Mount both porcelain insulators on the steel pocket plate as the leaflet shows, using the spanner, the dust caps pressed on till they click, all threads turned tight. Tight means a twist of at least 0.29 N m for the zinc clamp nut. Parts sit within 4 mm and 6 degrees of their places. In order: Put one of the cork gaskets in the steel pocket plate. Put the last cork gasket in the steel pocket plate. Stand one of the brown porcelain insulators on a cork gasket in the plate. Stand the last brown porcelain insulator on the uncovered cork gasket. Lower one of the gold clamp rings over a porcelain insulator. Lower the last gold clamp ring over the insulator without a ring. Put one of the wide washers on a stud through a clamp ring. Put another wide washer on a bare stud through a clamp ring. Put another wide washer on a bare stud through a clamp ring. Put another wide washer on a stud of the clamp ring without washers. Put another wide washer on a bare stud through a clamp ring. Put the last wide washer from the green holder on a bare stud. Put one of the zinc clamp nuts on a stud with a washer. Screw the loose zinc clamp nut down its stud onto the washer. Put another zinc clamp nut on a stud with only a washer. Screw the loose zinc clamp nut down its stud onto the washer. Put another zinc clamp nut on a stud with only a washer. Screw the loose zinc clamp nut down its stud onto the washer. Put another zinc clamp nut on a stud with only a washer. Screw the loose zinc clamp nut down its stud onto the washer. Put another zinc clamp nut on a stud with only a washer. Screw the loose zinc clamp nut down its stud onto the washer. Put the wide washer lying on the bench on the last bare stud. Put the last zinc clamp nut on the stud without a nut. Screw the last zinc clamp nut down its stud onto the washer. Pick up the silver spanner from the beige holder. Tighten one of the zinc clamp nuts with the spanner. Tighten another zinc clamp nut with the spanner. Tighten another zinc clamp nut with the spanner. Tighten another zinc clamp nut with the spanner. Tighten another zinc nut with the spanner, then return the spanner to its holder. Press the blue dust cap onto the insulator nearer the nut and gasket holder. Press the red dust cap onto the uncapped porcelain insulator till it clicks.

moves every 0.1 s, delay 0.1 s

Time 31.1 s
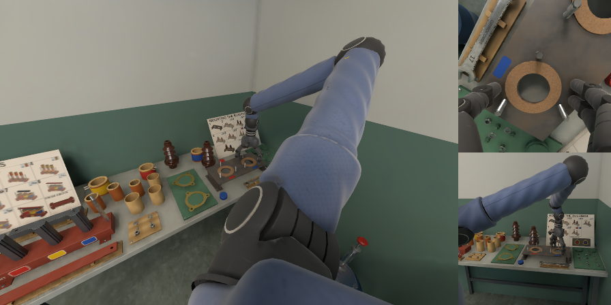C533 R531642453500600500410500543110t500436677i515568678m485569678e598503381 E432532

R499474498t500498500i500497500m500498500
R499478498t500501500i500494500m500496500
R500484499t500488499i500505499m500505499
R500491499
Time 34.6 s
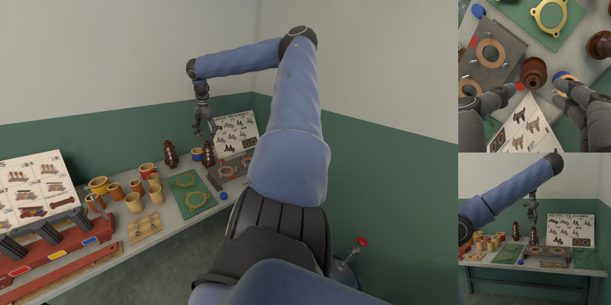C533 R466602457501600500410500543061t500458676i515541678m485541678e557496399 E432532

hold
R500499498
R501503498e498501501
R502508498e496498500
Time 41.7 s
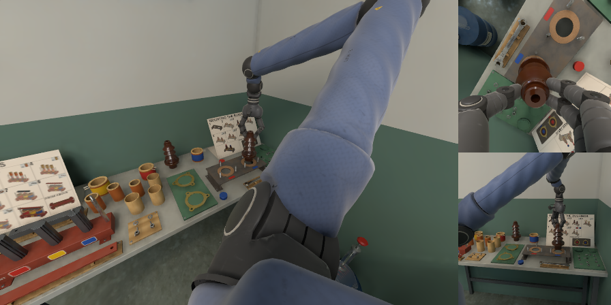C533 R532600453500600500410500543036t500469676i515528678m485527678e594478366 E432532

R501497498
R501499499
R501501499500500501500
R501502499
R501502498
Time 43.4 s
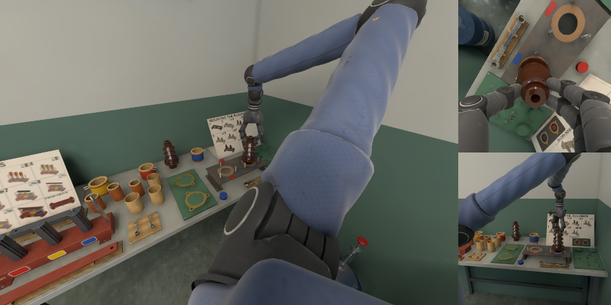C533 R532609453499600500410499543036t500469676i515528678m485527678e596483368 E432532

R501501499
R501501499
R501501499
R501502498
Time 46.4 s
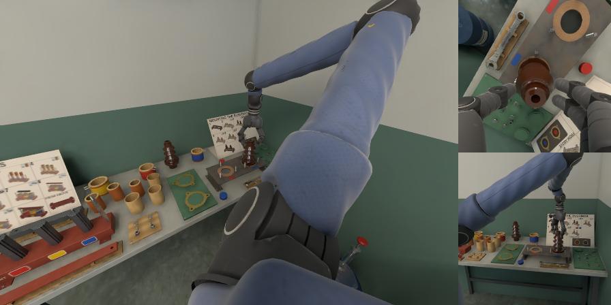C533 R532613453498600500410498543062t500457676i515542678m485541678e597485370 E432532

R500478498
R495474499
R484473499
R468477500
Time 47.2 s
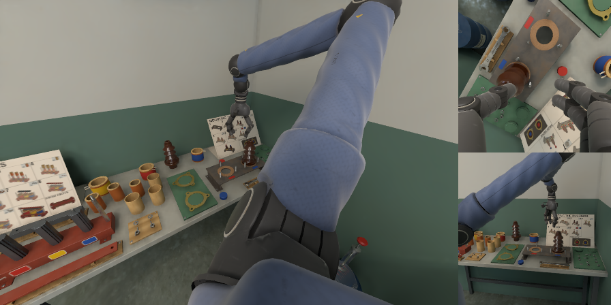C533 R508597454500600500410500543062t500457676i515542678m485541678e581482379 E432532

R438492501
R442494501e463513529
R446497500e465515527
R451498501
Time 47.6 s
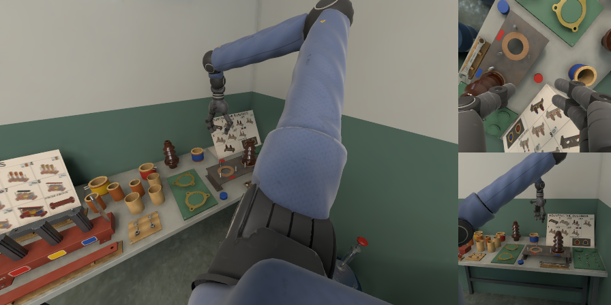C533 R480594456501600500410501543062t500457676i515542678m485541678e563484390 E432532

R453498501
R452498500
R453499500
R453499500
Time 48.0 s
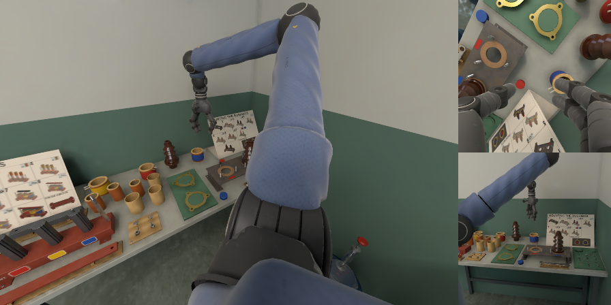C533 R459594456501600500410501543062t500457676i515542678m485541678e545484395 E432532

R452501501500499501500e456504511
R452502501e455506510
R451505501
R449507501
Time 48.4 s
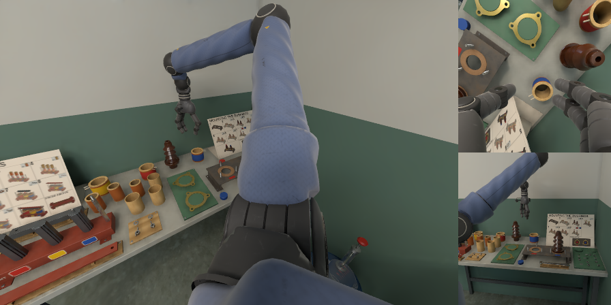C533 R437595457501600499410501543062t500457676i515542678m485541678e524484398 E432532

R447508501
R446509500
R448509500
R461506500
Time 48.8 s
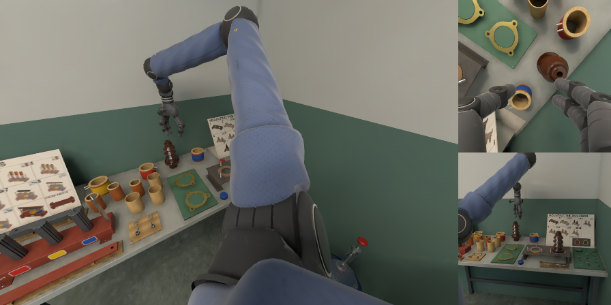C533 R413600458501600499410501543062t500457676i515542678m485541678e501486398 E432532

R476502500
R491499499
R499497499
hold
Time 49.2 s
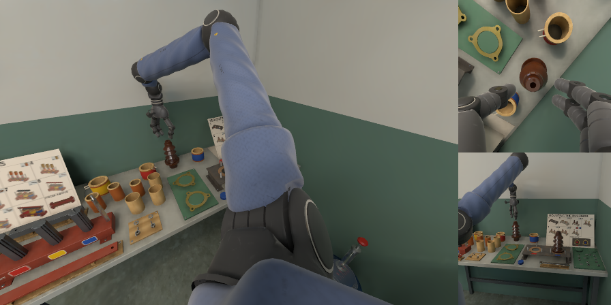C533 R404602459500600500410500543062t500457676i515542678m485541678e495487398 E432532

hold
R501503499
R503509500
R504516501
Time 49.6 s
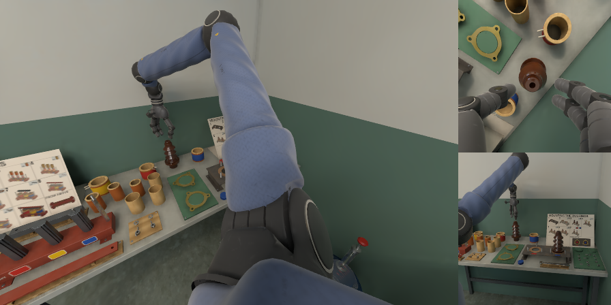C533 R405604459500600500410500543062t500457676i515542678m485541678e496488398 E432532

R504521500
R502523499
R501521499
R501516498
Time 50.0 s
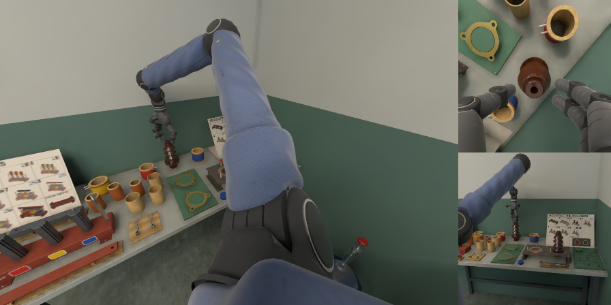C533 R405613459500600500410500543062t500457676i515542678m485541678e495493401 E432532

R501510498
R501504498
hold
hold
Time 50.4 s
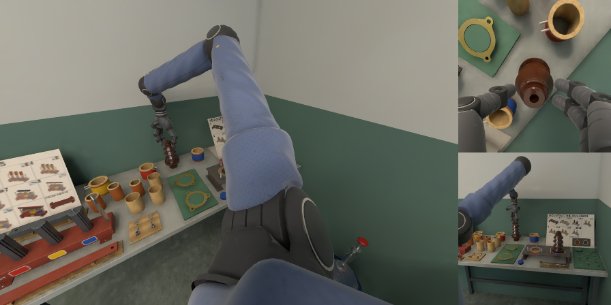C533 R405618459500600500410500543062t500457676i515542678m485541678e496494402 E432532

hold
Rt500504500i500496500m500496500
Ri500495500m500495500
Rt500505500i500495500m500495500
Rt500505500i500495500m500495500
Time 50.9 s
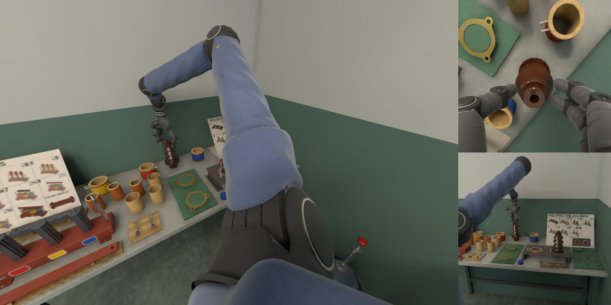C533 R405618459500600500410500543055t500460676i515539678m485538678e496494402 E432532

Ri500495500m500495500
Rt500504500i500495500m500495500
Rt500504500i500495500m500495500
Rt500504500i500495500m500495500
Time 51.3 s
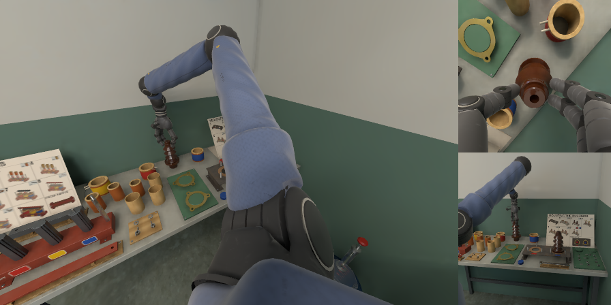C533 R405618459500600500410500543045t500465676i515533678m485532678e496494402 E432532

Rt500499500i500495500m500495500
Ri500495500m500495500
Ri500499500m500500499
Rt500512497i500493498m500493498
Rt500524493i500486495m500485495
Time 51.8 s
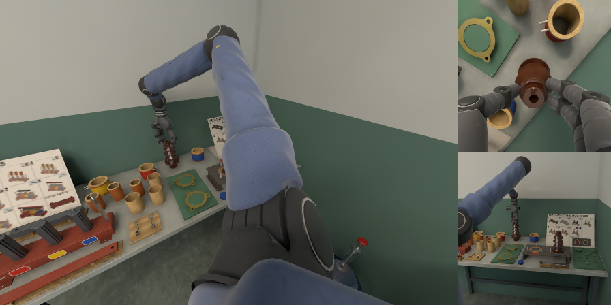C533 R405618459500600500410500543038t500467676i515528678m485528678e496494402 E432532

Rt500530489i500478492m500477492
Ri500478492
Ri500477492m500476492
hold
hold
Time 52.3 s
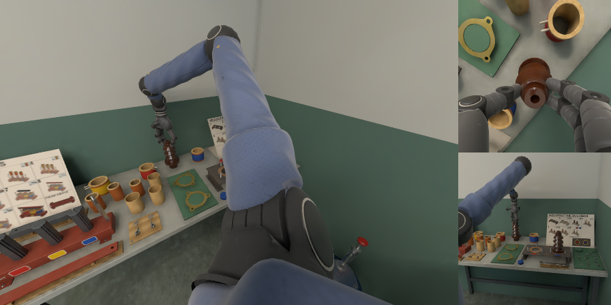C533 R405618459499600500410499543036t500468676i515527678m485527678e496494402 E432532

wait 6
R501497499
hold
hold
R502493498
R504487497
R513477493
R524470487
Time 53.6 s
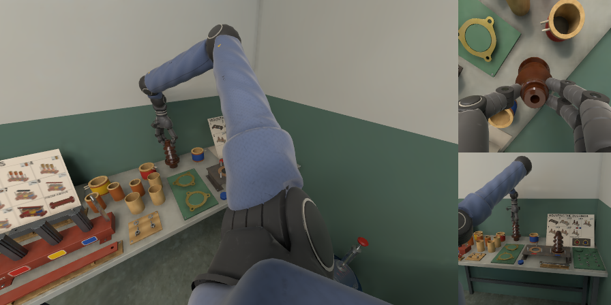C533 R408614458500600500410500543036t500468676i515527678m485527678e500492401 E432532

R536466482
R542469480
R543475480e543500501
R543480480e543503501
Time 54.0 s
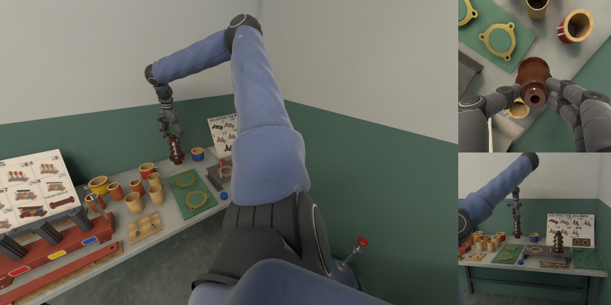C533 R425603451499600501410499543036t500468676i515527678m485527678e522488401 E432532

R541485480
R540489480
R539492481
R538494482e530496492
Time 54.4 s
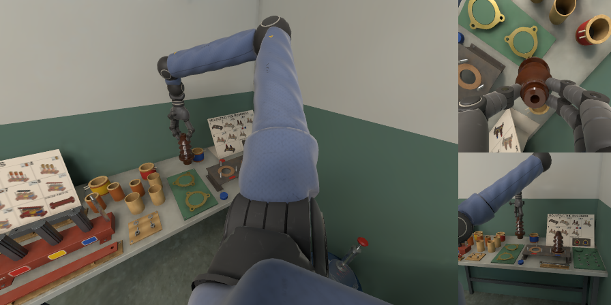C533 R440599443499600501409499542036t500468676i515527678m485527678e543491400 E432532

R537495482e524481483
R538495481e522474477
R541495483e523473475
R544495484500501499500e529483478
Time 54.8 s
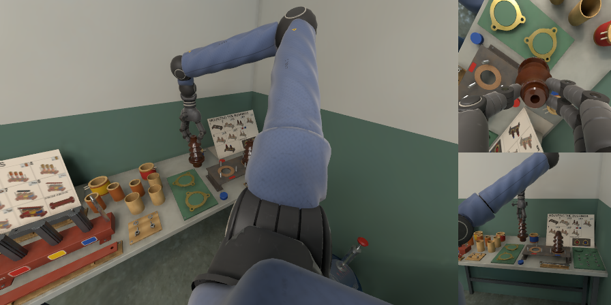C533 R457599436499600500409499542036t500468676i515527678m485527678e556481390 E432532

R547495487e535495483
R548496490e537500483
R550496492e536499481
R551496493e534497478
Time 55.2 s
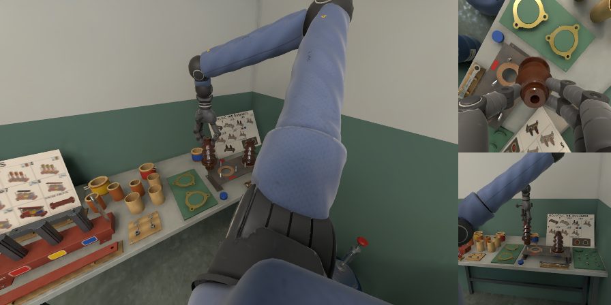C533 R480599431499600500410499543036t500468676i515527678m485527678e574479381 E432532

R546495494e528495479
R533495495e519497485
R519495497e508498493
Re501500500
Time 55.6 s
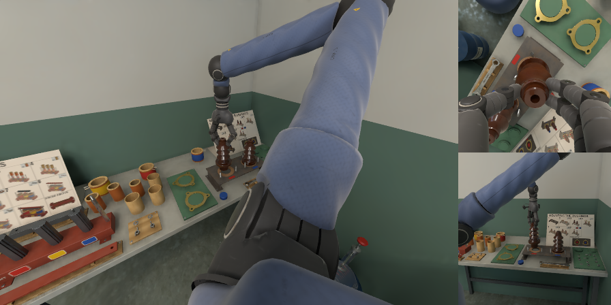C533 R495599430500600500410499543036t500468676i515527678m485527678e584478373 E432532

hold
hold
hold
R501497498
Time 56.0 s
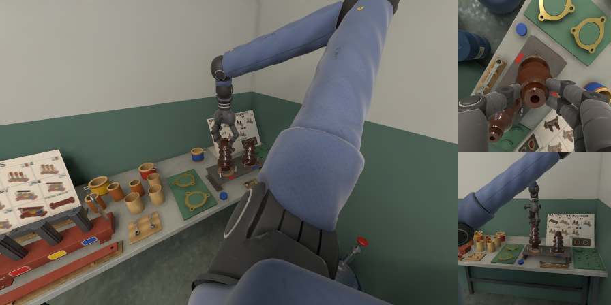C533 R495599430500600500410500543036t500468676i515527678m485527678e584478373 E432532

R501499498
R501501499
R501502499
R501502499
